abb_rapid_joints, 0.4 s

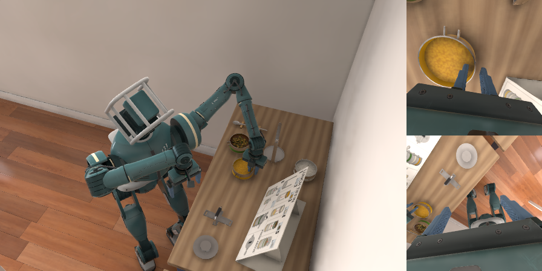R joints 135 10 -95 85 -46 97 -103, 351 24 328, 0 0 -100, 0 -100 0, 110. L joints 10 121 -34 123 107 -57 131, 290 449 51, 0 0 -100, 91 42 0, 26. Torso joints 353. Base. Camera 1081 -361 1527, -57 37 -74, 55 83 -1
T_ROB_R: MoveAbsJ [135.3,9.6,-94.7,85.3,-45.7,96.7,-103.4], vmax, fine, tool0;
T_ROB_R: g_MoveTo 110.0;
T_ROB_L: MoveAbsJ [10.4,120.7,-33.7,123.3,106.9,-57.3,131.0], vmax, fine, tool0;
T_ROB_L: g_MoveTo 26.0;
Set_torso [353.0];
Set_base [0.0,0.0,0.0];

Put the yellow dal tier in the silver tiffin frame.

T_ROB_L: MoveAbsJ [10.3,120.5,-33.8,123.3,106.5,-57.0,131.2], vmax, fine, tool0;
T_ROB_L: g_MoveTo 0.0;
Set_base [-0.1,-0.2,0.0];
